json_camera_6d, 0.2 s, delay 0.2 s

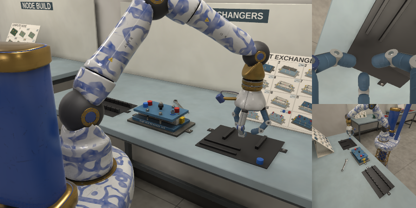R 285 93 905, 0 93 35, 60 -29 75, 26, tips 0 -22 133, 18 10 132, -18 10 133. Base. Camera 496, -1 -94 -35
{"arm": {"position": [0.285, 0.093, 0.905], "rotation": [-0.799, -0.210, 0.563, 0.601, -0.286, 0.746], "gripper": 0.026, "thumb": [0.000, -0.022, 0.133], "index": [0.018, 0.010, 0.132], "middle": [-0.018, 0.010, 0.133]}, "base": [0.000, 0.000, 0.000]}

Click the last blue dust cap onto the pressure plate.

{"arm": {"position": [0.321, 0.146, 0.888], "rotation": [-0.798, -0.203, 0.567, 0.602, -0.288, 0.745], "gripper": 0.026, "thumb": [0.000, -0.021, 0.132], "index": [0.018, 0.010, 0.132], "middle": [-0.018, 0.010, 0.133]}, "base": [0.000, 0.000, 0.000]}
